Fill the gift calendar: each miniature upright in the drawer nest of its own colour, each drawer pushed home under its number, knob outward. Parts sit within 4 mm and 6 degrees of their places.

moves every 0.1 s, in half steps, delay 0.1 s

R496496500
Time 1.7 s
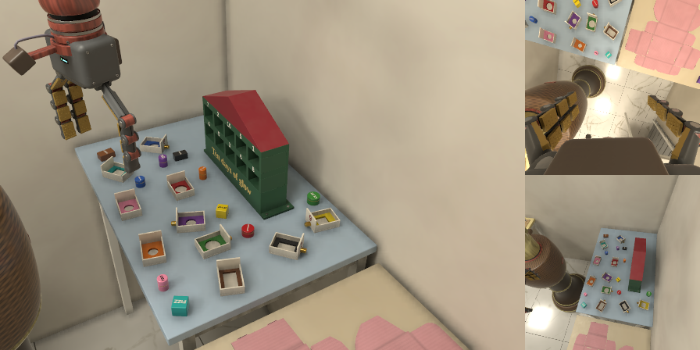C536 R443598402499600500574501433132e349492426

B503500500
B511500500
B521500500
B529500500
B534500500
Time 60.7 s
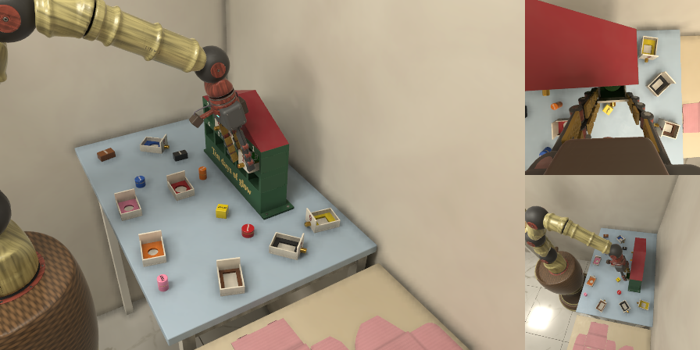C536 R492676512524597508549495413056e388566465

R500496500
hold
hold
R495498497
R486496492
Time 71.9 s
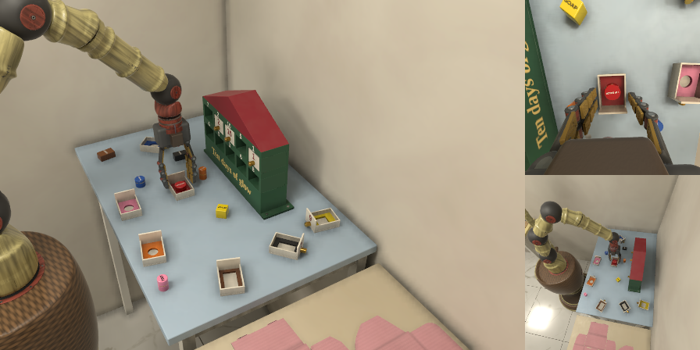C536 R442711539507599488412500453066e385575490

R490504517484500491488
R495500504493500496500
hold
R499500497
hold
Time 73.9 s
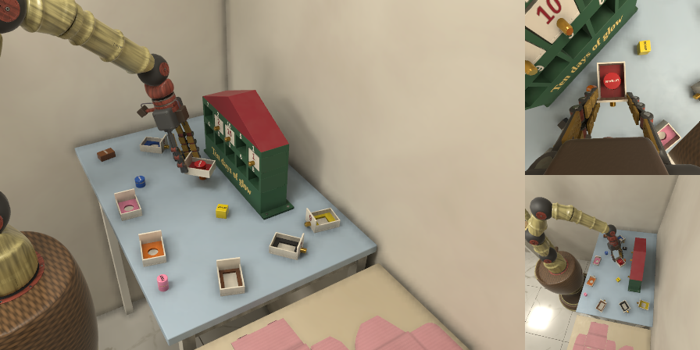C536 R452694538525597496482500402055e378567477

R531490486499426497500
R526494487501434498500
R518496489500452500500
R511496493498470499500
R505496496498486499500
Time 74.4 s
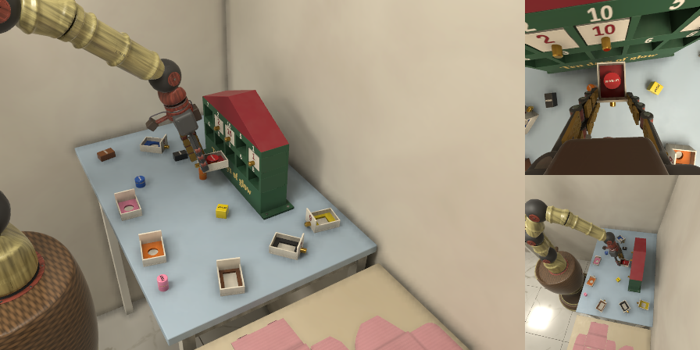C536 R461692535523597512546500411055e379565471

hold
hold
R498498499503498499500
hold
R499496497500500500500
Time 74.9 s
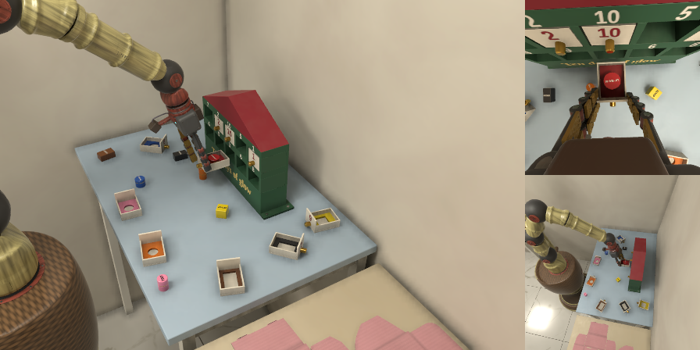C536 R461692535523596513550500413055e379565471

hold
hold
hold
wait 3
R503496499
R513496505
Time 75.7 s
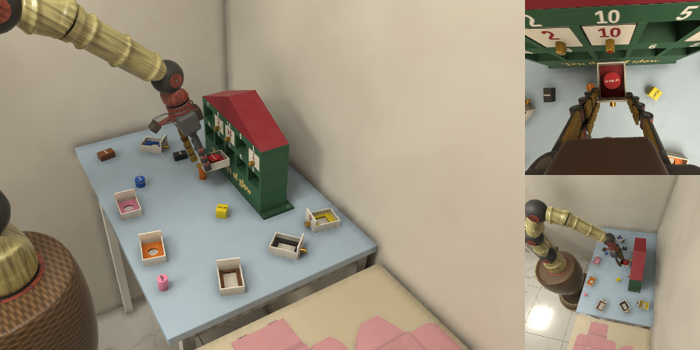C536 R461692535523597513550500413055e379565471

R525496512499500502500
R536498518
R543498522
R541500521
R533500519
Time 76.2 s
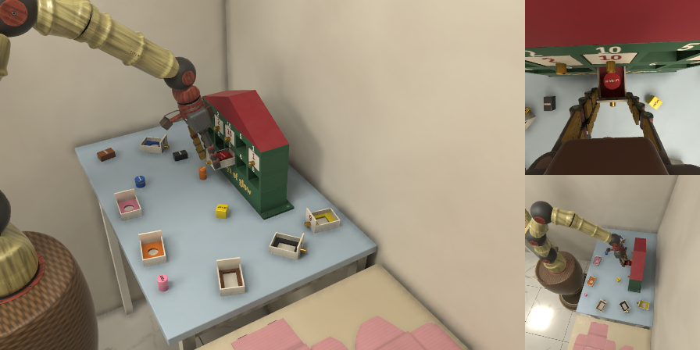C536 R470692540521597512550500413055e387568476

R523500513
R513500505
R506498501
hold
R498498499
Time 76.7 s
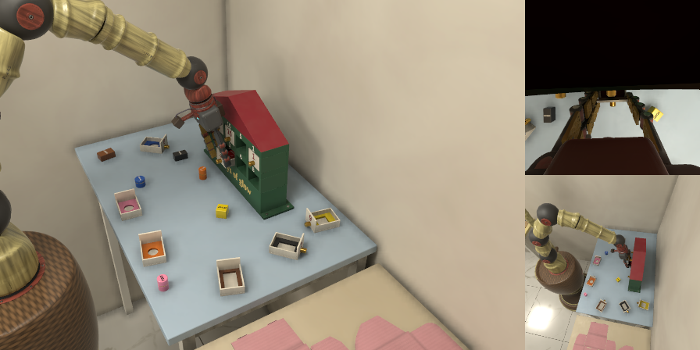C536 R475693542522597512550500413055e390570478

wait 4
R498498499500500500510
R500498500500500500507
hold
hold
hold
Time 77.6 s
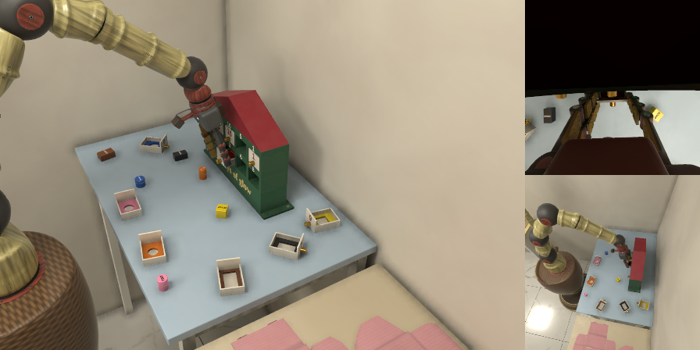C536 R475693543522597513550500413056e390570478

R498496496
R487492490
R477490484
R468490480
R465490476
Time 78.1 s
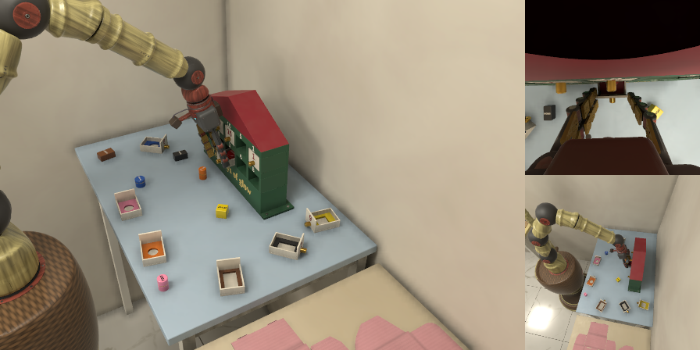C536 R472692541522597513550500413063e387569477

R480492475
R498494476
R515498478
R525498484500500500500
R530498496
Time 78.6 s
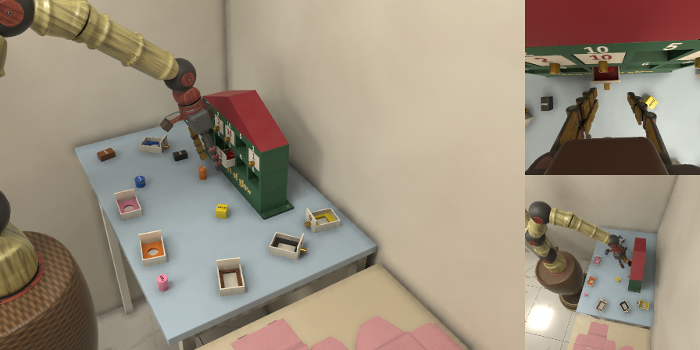C536 R470691535522597513550500413063e385567473

R532496509
R527498513
R521498512
R514496508
R510494503
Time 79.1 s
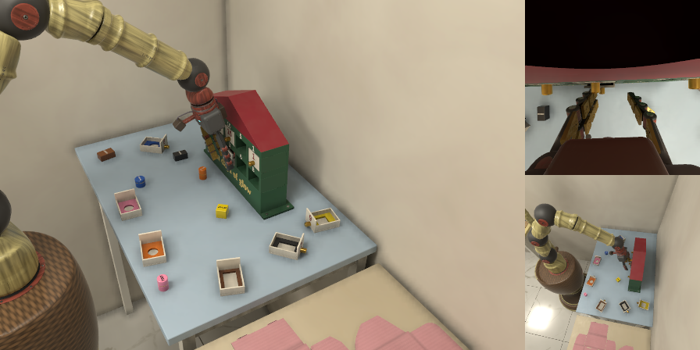C536 R477692537522597513550500413063e390569476

R504496500
hold
hold
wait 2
R488496493499506502480
R476494482497516505500
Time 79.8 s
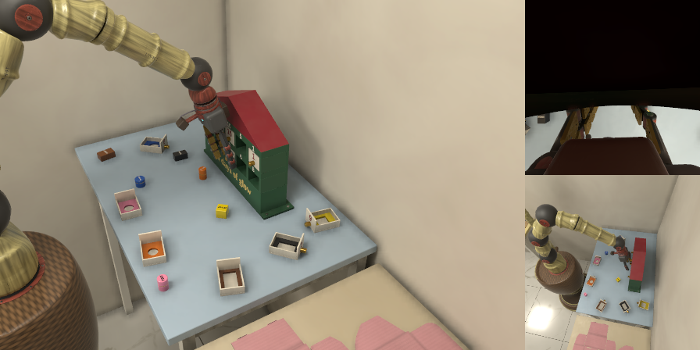C536 R478691538522597512549500413063e390569476

R466494462497528510500
R464498443497542514500
R480510417495554520500
R502526403495562525500
R522538409496558523500
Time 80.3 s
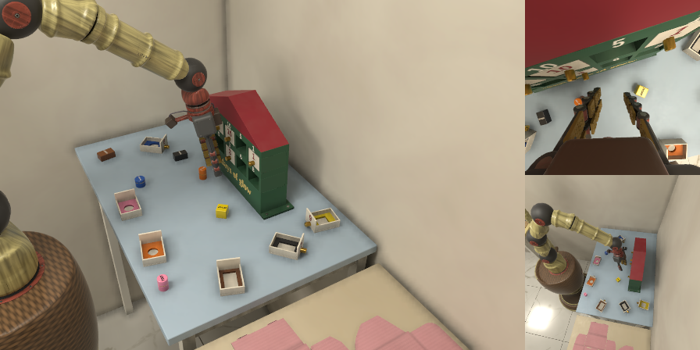C536 R471693523513599503515501401043e390568472

R528544422499548518500
R521536443500532512500
R511520465499518506500
R502506485499508502500
hold
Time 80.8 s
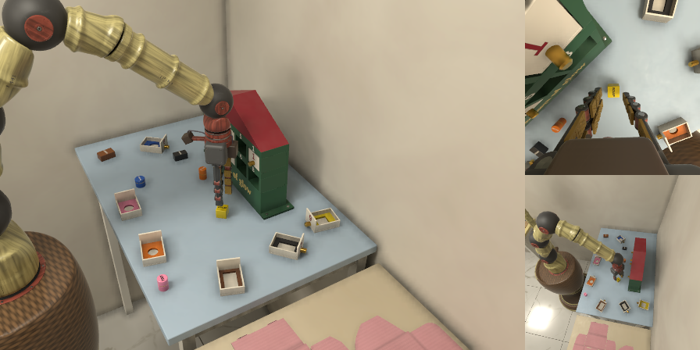C536 R477702508500600500482500402043e398572471

hold
R498496499
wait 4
R497496501
hold
R497496501
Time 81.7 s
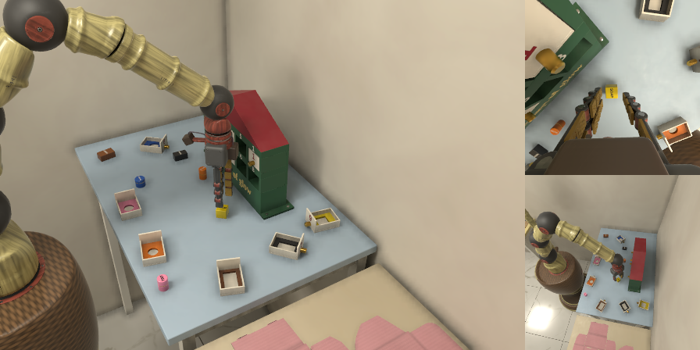C536 R477702508500600500481500402043e399572471

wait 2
R497506501
R496516502
R495528502
R497532501
R497526501
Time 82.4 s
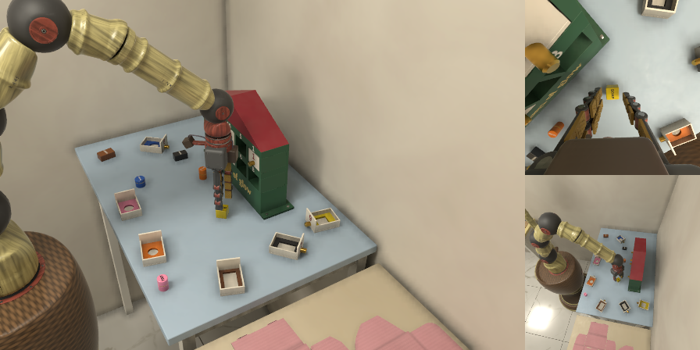C536 R476707508500600500481500402043e401574472

R498514499500498500484
R497504498
R498500499
hold
hold
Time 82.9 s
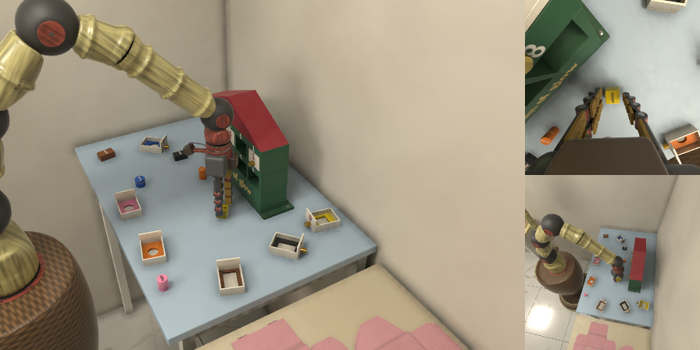C536 R476710508500600500482500402042e402575473

hold
hold
hold
hold
R497484498
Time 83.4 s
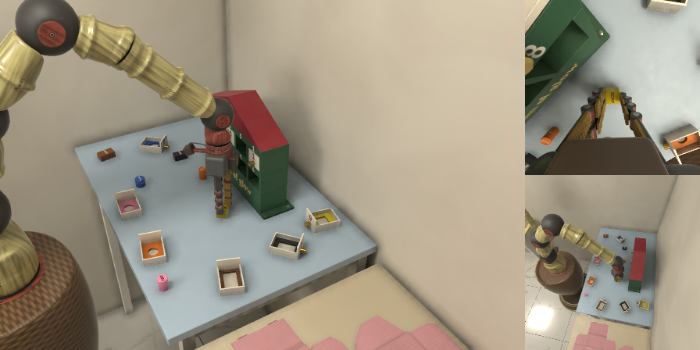C536 R476710508500600500482500402030e402575473

R498470499
R498448499500496500500
R503434495500492500500
R519434483500490500500
R532446468499488502500
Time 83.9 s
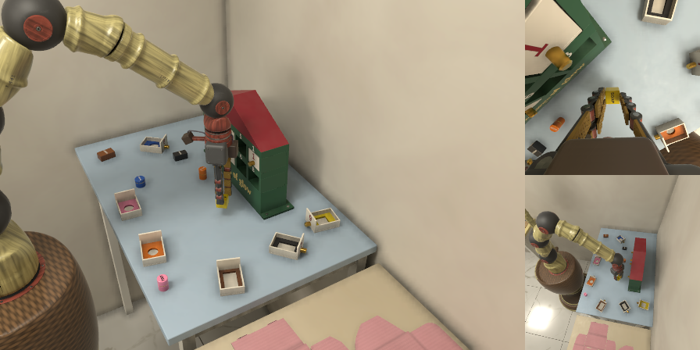C536 R477699507501600500486500401030e398572470

R544470447499484502500
R555486435500482500500
R571496439500478500500
R586496457498474499500
R602498482499474497500
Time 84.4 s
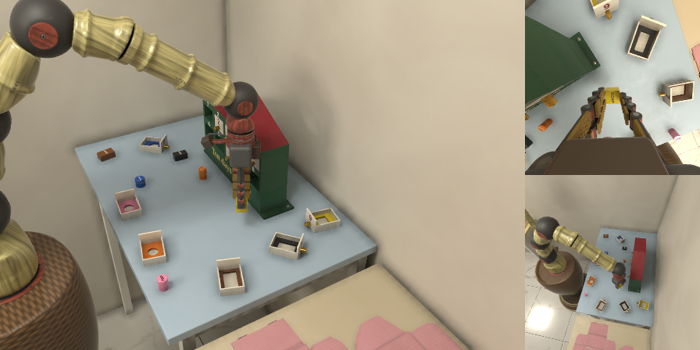C536 R495693493499600501506501400030e408575465

R611496499499474497500
R612496509499476497500
R613496516499478497500
R610498521499482497500
R605500525500486496500
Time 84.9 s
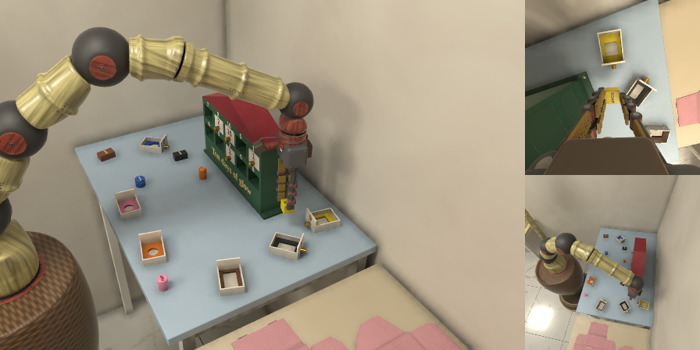C536 R527693495498600500527500404030e431593469

R592508525500488496500
R573516521500490496500
R548518516
R528514511501498498500
hold
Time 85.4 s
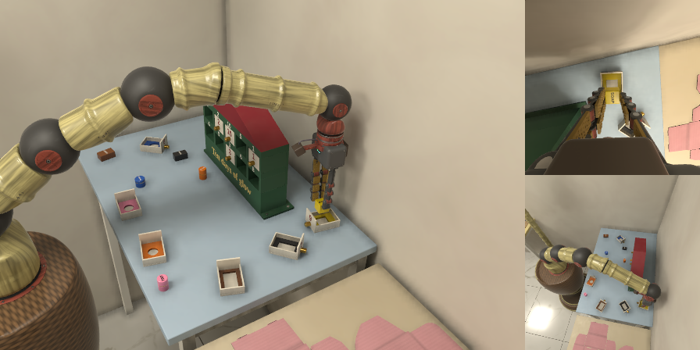C536 R545698499499600500534500406030e443609473

R499498502
hold
hold
R497498501
hold
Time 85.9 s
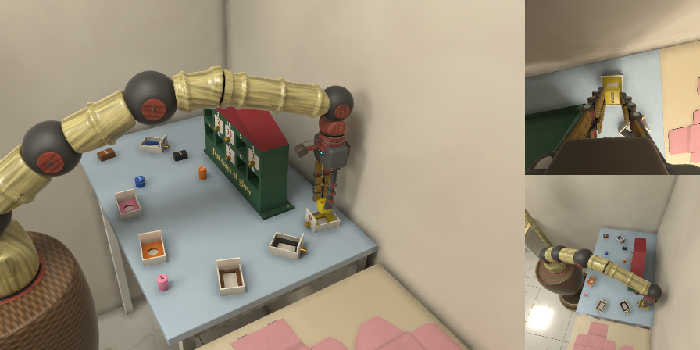C536 R546698500500600500535500406030e445612473

hold
hold
hold
hold
R496496500
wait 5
R496508500
R496524500
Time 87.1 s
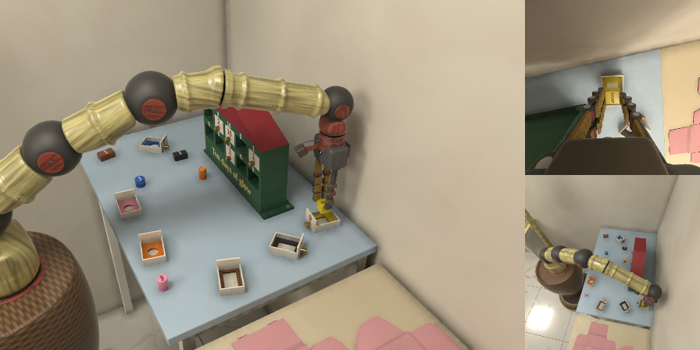C536 R546698500500600500534500406030e445612473

R497538498
R497542498
R495534497
R496518500
hold
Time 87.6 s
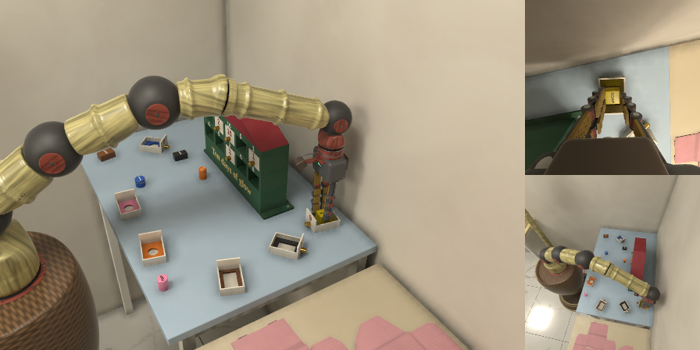C536 R545709500499600500534500406030e446615473

hold
hold
hold
R498498499501500498535
hold
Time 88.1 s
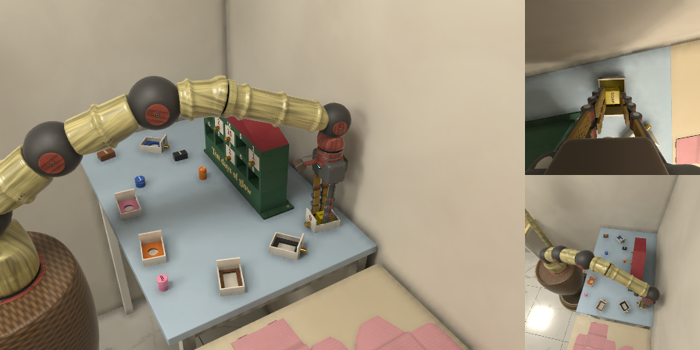C536 R545709500500600500535500406030e446614473

hold
hold
R496496500
hold
hold
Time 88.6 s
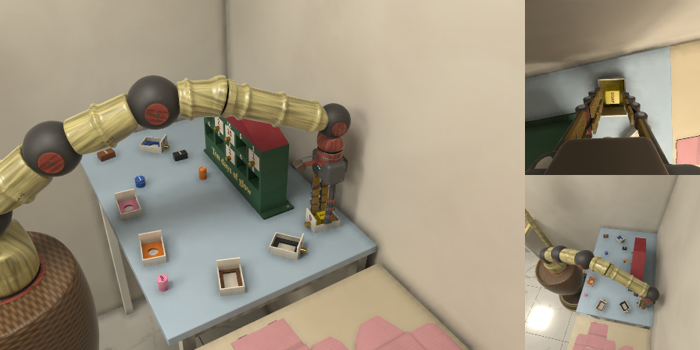C536 R545709500500600500534500406047e446614473

hold
hold
hold
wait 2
R490500497501500494500
R479504493504500484500
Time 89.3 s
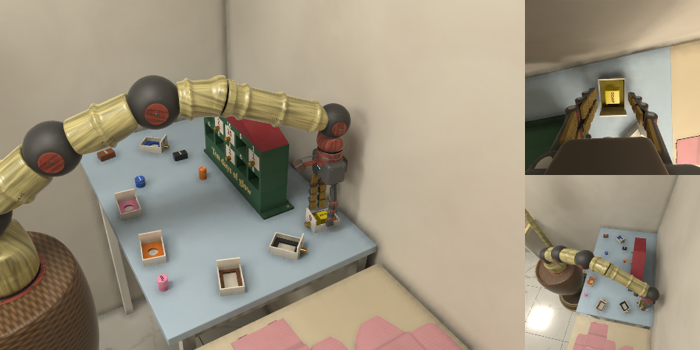C536 R545710499502600501534500406065e445613473

R465506489509500475500
R458508485512500470500
R464508486510500474500
R475504491505500482489
R489500496502500492500
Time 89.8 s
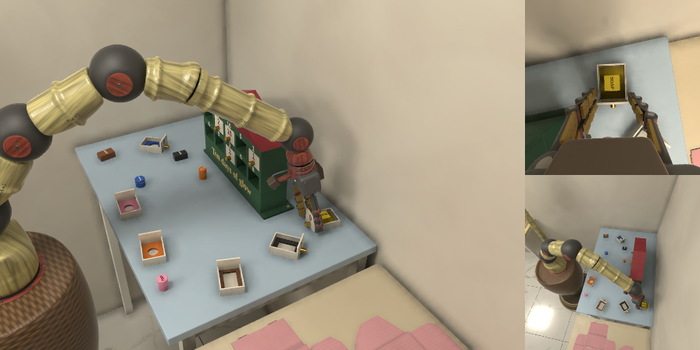C536 R537712497522597508534500406065e432597469

R497500498
hold
hold
R496494500
hold
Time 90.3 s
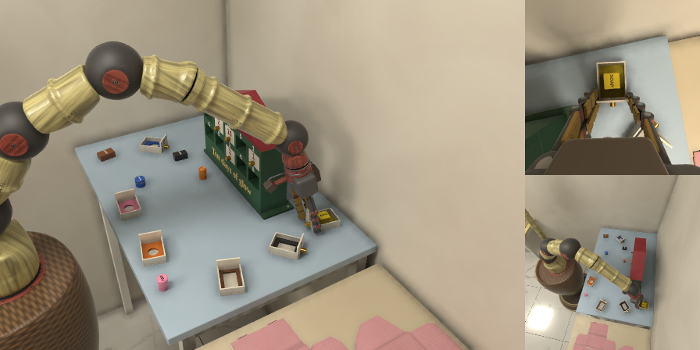C536 R537713496524597509534500406056e430595468

hold
R498494499500500500496
hold
hold
R497496501
Re509498505
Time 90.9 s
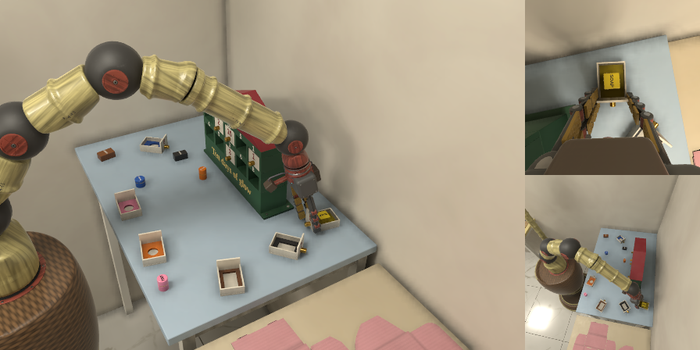C536 R537713496524597509534500406056e430595468

hold
R491490504
R484478512
R466454511
R440432496500498500500
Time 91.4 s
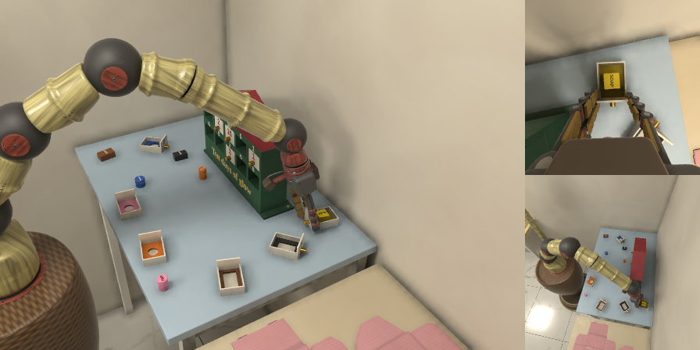C536 R535710498524597509534500406055e427591468

R416416478
R396410460500498500500
R384422453499496502500
R381440455501496503500
R380464464500496504500
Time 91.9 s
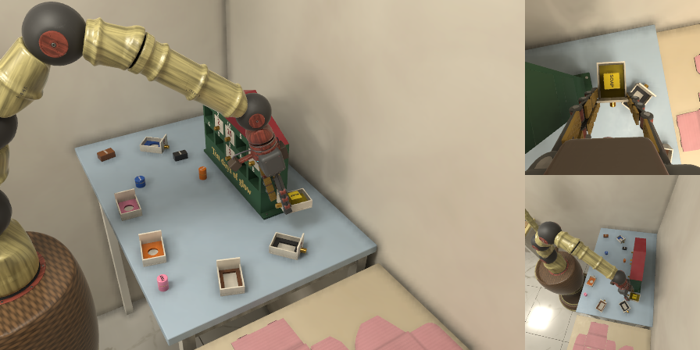C536 R509690490526596510537500407055e400570460

R378484477498494503500
R377494497498494503500
R378498520501494503500
R387496549501492503500
R399498572499492502500
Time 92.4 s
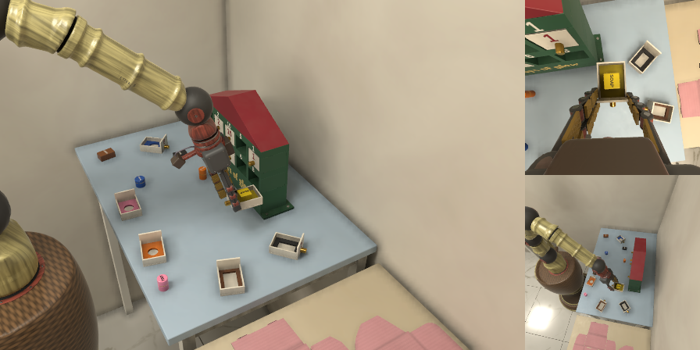C536 R478687489525596511541500409055e375562456

R415498592501494503500
R431500606501494503500
R443498613501494503500
R454498617503494502500
R464498620503494502500
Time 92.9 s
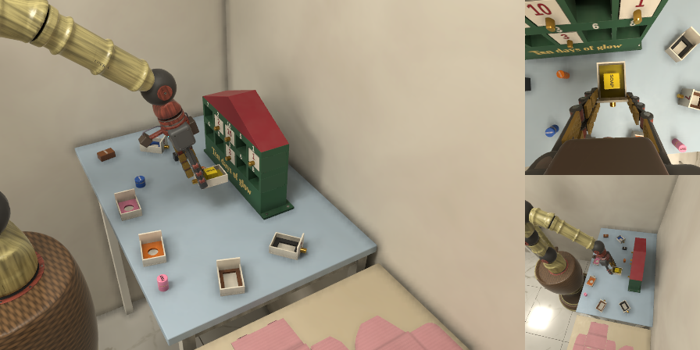C536 R458687516524597511546499411055e370562461

R470498621503494502500
R477504613
R483512599
R488518574503498499500
R493518549
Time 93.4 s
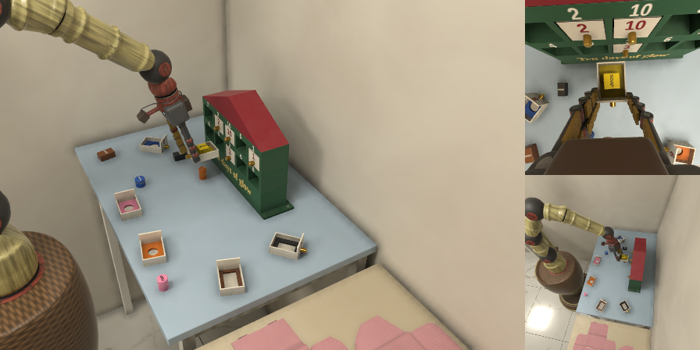C536 R453689543523597512549499413055e375565472

R496512523
R498504508502498501500
R500498500
hold
hold
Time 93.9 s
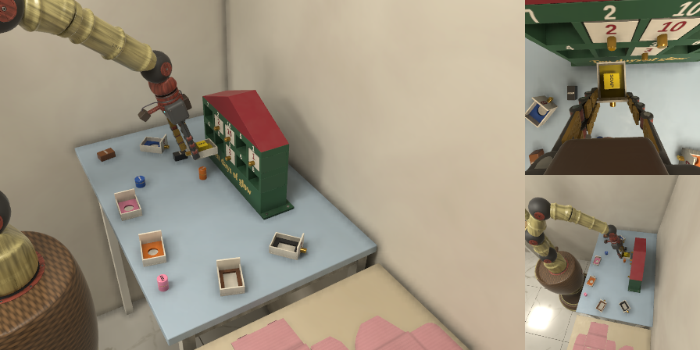C536 R451692550523597513550500413055e377566477

hold
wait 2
R503496495
hold
R502498497
hold
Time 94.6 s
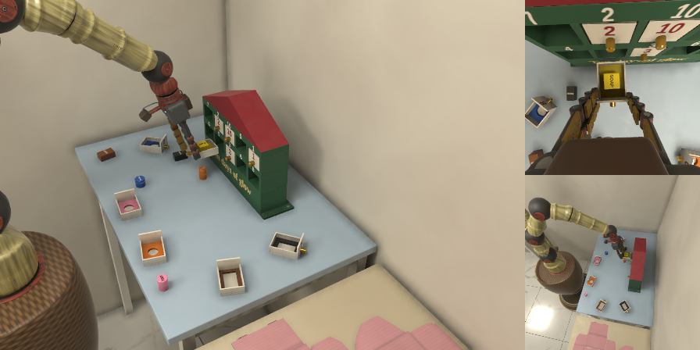C536 R452692550522597513550500413055e378566477

hold
hold
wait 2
R501496498
R505496498
R514496503
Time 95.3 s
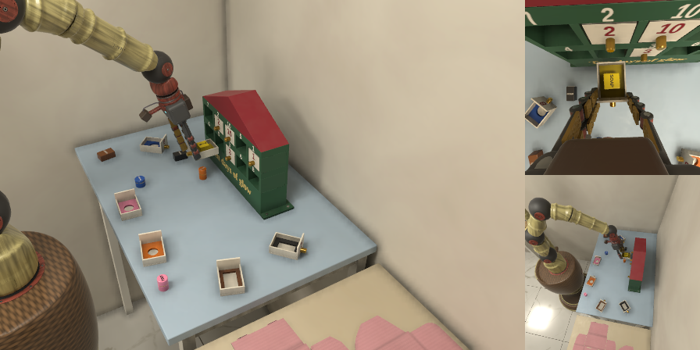C536 R452692550522597513550500413055e378567477

R525496512500502500500
R538496519
R543498522500500500500
R541500521
R536500518
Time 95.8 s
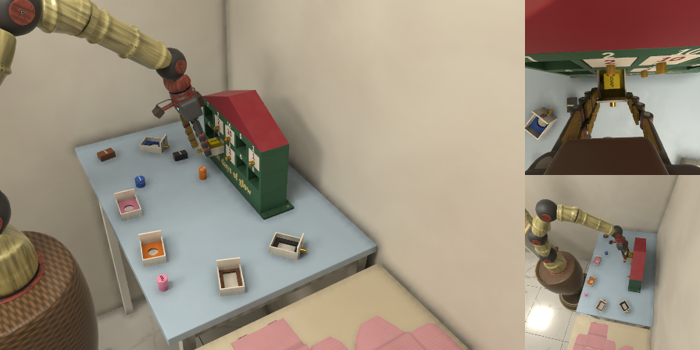C536 R461692555522597512549500413055e383569481

R525500512
R513500505
R506498501
hold
hold
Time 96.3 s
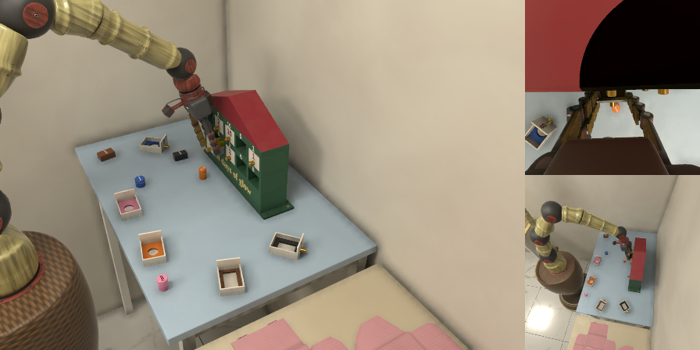C536 R466693558522597513549500413055e387572485

R501498498500500500510
R501498498500500500508
hold
hold
R499496497
R498496496
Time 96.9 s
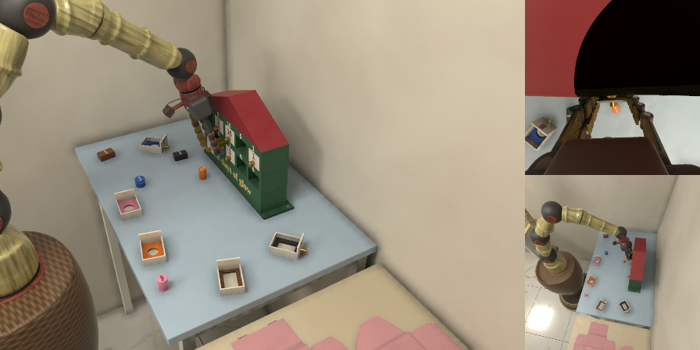C536 R466693558522597512549500413060e387572485

R489494491
R477490484
R468488480
R465488476
R481492473
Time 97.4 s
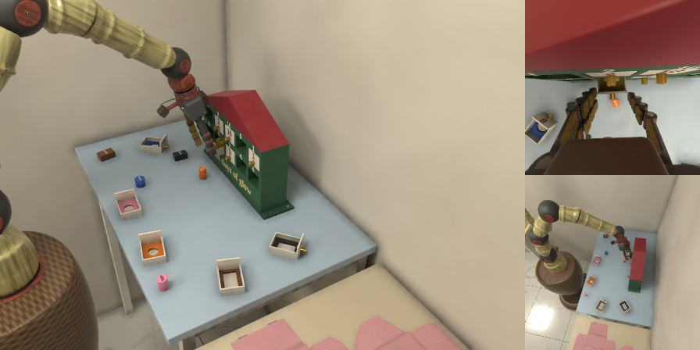C536 R462692555522597513550500413064e384570482

R499494474
R517496478
R525498484
R530498496
R532496509
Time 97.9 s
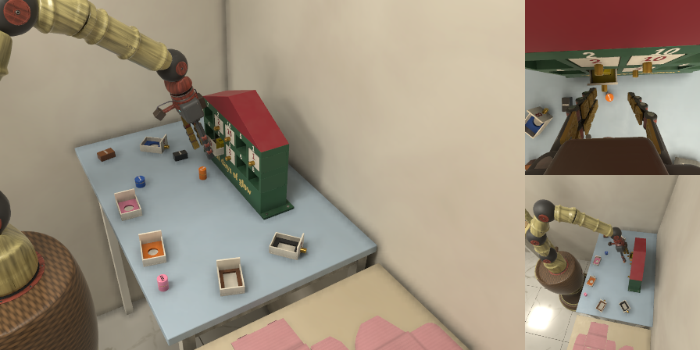C536 R463691550522597513549500413064e384569479

R529496514
R522498510
R515496506501500498500
R510496503
hold
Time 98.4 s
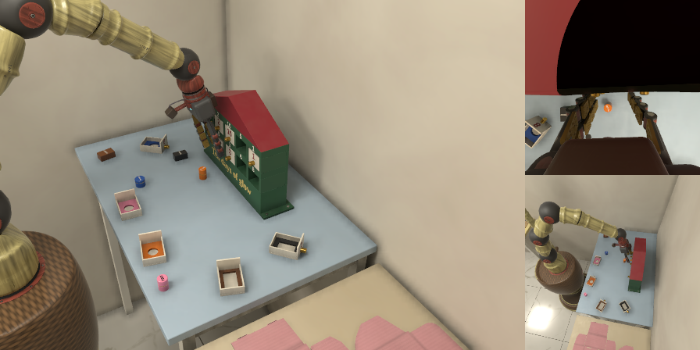C536 R469691553522597513550500413064e388571482

hold
hold
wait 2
R487496506499500502473
R472496516496502507500
R447498532494502510500
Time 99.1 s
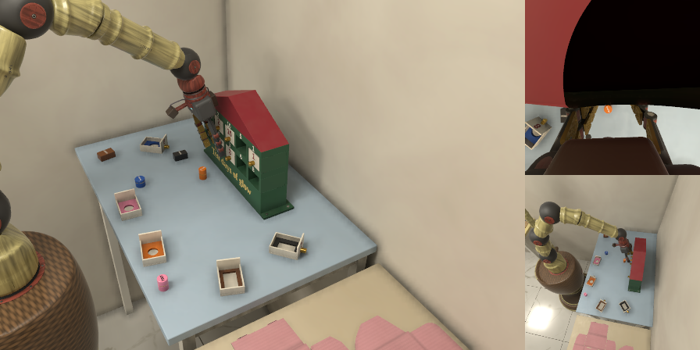C536 R468691554521597512549500413064e388571483

R427504548492504514500
R411516564492504518500
R407528574492504518500
R418538571492504518500
R432538558493504517500
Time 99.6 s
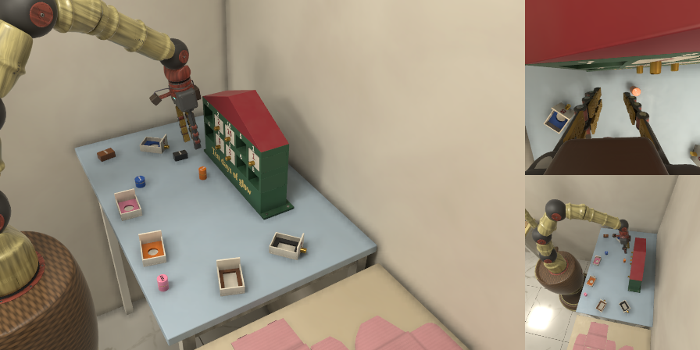C536 R449695568510599504547499411042e386574493

R453526538497502514500
R472514521500502509500
R487504506
hold
hold
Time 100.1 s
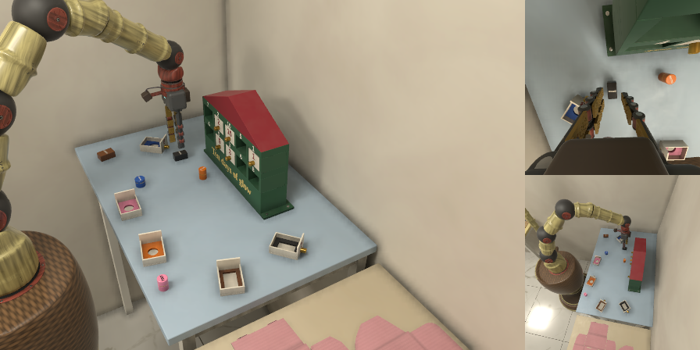C536 R438702578500600500544500410037e387580502

hold
hold
R501506498500498500500
R501518498
R501532498
R501536498
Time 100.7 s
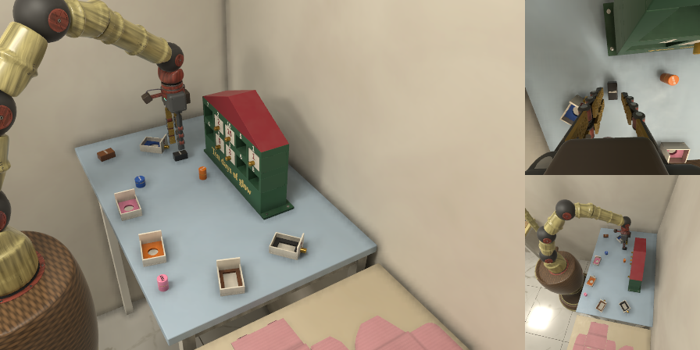C536 R438705579500600500545500411037e388582504

R499528497
R500516496500498500484
hold
R499500497
hold
